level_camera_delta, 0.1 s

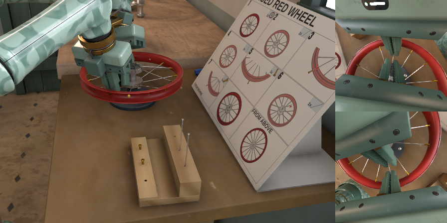R -110 331 668, 12 94 32, 94 0 -35, 3. L -95 328 702, 8 87 -48, -88 29 39, 10. Base. Camera 406, 2 50 87, 100 -3 0

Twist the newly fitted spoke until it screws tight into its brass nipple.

R500500499500500500497 L498499499522488554500 B500500500
